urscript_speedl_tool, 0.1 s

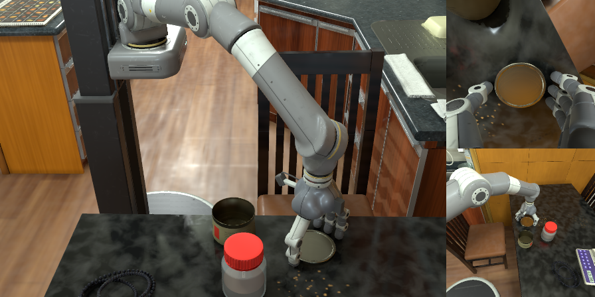R 181 782 812, 1 100 1, 68 -1 73, 114, tips 0 -70 176, 30 68 178, 0 68 178, -30 68 178. Camera 804, -2 54 84, 100 3 0

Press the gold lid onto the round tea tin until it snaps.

speedl(in_tool([0.000, 0.000, 0.000, 0.00, 0.00, 0.00]), a=5)
rq_move(76)
set_thumb([0.000, -0.037, 0.009])
set_index([0.000, -0.012, -0.001])
set_middle([0.000, -0.013, -0.001])
set_ring([0.000, -0.013, -0.001])
